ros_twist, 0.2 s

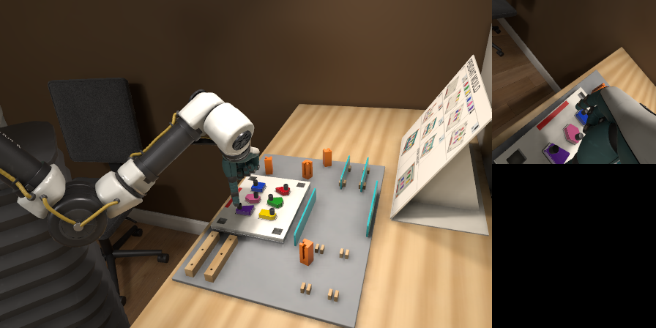R 492 -172 86, 0 0 -100, 50 87 0, 67, tips 15 -9 124, 15 101 125, 6 44 74, -10 40 66, -21 39 60. Base. Camera 222 -856 559, 35 80 -49, 89 -45 -10

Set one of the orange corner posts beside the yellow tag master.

twist: {linear: {x: 0.119, y: 0.102, z: 0.004}, angular: {x: 0.01, y: 0.00, z: -0.09}}
gripper: {position: 0.049}
thumb: {thumb_x: 0.000, thumb_y: 0.026, thumb_z: 0.003}
index: {index_x: 0.003, index_y: -0.025, index_z: 0.002}
middle: {middle_x: 0.000, middle_y: 0.000, middle_z: 0.000}
ring: {ring_x: 0.000, ring_y: 0.000, ring_z: 0.000}
little: {little_x: 0.000, little_y: 0.000, little_z: 0.000}
cmd_vel: {linear: {x: 0.000, y: 0.000}, angular: {z: 0.00}}
